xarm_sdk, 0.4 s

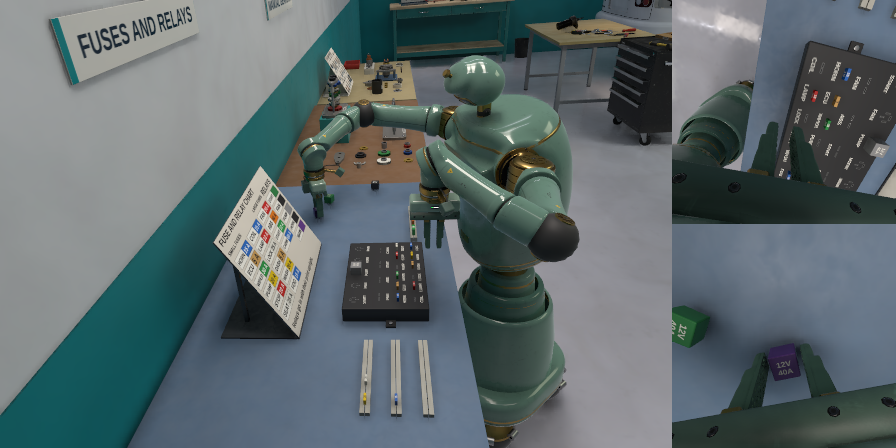R 593 -200 28, 0 0 -100, -9 100 0, 38. L 373 300 152, 1 0 -100, 96 -26 1, 15. Base. Camera 724 1247 765, -11 -87 -48, -98 17 -8
right.set_servo_cartesian([593.3, -199.9, 28.4, -179.9, -0.2, -175.0])
right.set_gripper_position(291)
left.set_servo_cartesian([373.4, 299.8, 152.2, 179.6, 0.0, 74.7])
left.set_gripper_position(118)
base.move(0.0, 0.0, 0.0)

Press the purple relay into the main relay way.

right.set_servo_cartesian([593.6, -200.0, 29.4, -179.9, -0.2, -174.9])
right.set_gripper_position(0)
left.set_servo_cartesian([373.6, 300.0, 151.9, 179.6, 0.0, 74.8])
